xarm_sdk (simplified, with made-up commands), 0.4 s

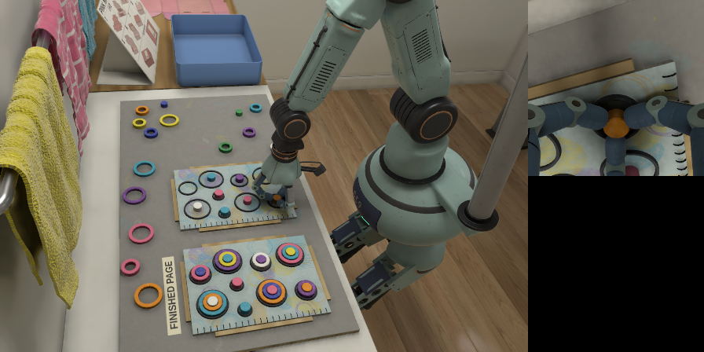R 301 -4 23, 0 0 -100, 78 63 1, 17, tips 0 -16 132, 15 8 132, -15 8 132. Base. Camera 638 716 839, -28 -68 -68, -95 30 9
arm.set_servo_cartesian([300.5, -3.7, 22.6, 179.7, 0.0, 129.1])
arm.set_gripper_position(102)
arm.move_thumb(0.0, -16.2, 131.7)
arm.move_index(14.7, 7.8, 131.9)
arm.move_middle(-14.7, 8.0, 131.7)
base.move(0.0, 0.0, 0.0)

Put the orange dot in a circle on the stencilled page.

arm.set_servo_cartesian([300.5, -3.7, 22.4, 179.7, 0.0, 129.1])
arm.set_gripper_position(131)
arm.move_thumb(0.0, -19.3, 131.8)
arm.move_index(17.8, 9.9, 132.0)
arm.move_middle(-18.0, 10.1, 132.1)
base.move(-0.1, 0.0, 0.0)
